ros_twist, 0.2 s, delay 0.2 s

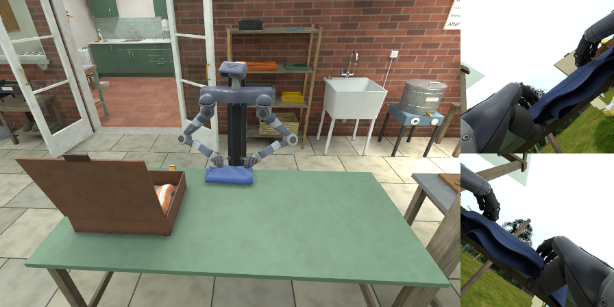R 463 -70 787, 93 22 -29, 26 16 95, 51, tips 15 15 124, 21 82 125, 4 78 125, -13 79 122, -27 81 109. L 459 101 788, 94 -17 -29, -27 15 -95, 45, tips 15 -19 124, 21 -78 125, 4 -80 125, -13 -78 122, -27 -81 109. Base. Camera 1823 133 1744, -85 -9 -52, -9 100 -2

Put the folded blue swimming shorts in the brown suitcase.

right_twist: {linear: {x: 0.003, y: 0.000, z: 0.009}, angular: {x: 0.02, y: 0.10, z: 0.00}}
right_gripper: {position: 0.038}
right_thumb: {thumb_x: 0.000, thumb_y: 0.011, thumb_z: 0.000}
right_index: {index_x: 0.000, index_y: -0.012, index_z: 0.000}
right_middle: {middle_x: 0.000, middle_y: -0.013, middle_z: 0.000}
right_ring: {ring_x: 0.000, ring_y: -0.013, ring_z: 0.000}
right_little: {little_x: 0.001, little_y: -0.017, little_z: -0.001}
left_twist: {linear: {x: -0.001, y: -0.004, z: 0.011}, angular: {x: 0.02, y: 0.09, z: 0.00}}
left_gripper: {position: 0.000}
left_thumb: {thumb_x: -0.003, thumb_y: 0.014, thumb_z: 0.006}
left_index: {index_x: 0.000, index_y: 0.014, index_z: -0.007}
left_middle: {middle_x: 0.000, middle_y: 0.021, middle_z: 0.001}
left_ring: {ring_x: 0.000, ring_y: 0.030, ring_z: 0.000}
left_little: {little_x: 0.000, little_y: 0.031, little_z: 0.000}
cmd_vel: {linear: {x: 0.000, y: 0.000}, angular: {z: 0.00}}
